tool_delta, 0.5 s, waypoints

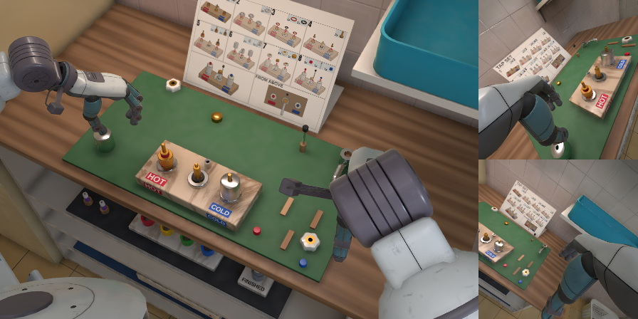R 169 679 403, 0 100 0, 39 0 92, 119, tips 21 -14 152, 30 130 154, 6 130 155. L -297 901 783, 2 100 0, -86 2 -51, 53, tips 21 -21 153, 34 -94 154, 9 -94 154. Base. Camera 1043, -1 80 60, 100 1 0

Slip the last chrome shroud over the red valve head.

R500500500t500500500 L441536530499500498501t500500500i500500500m500500500 B500500500
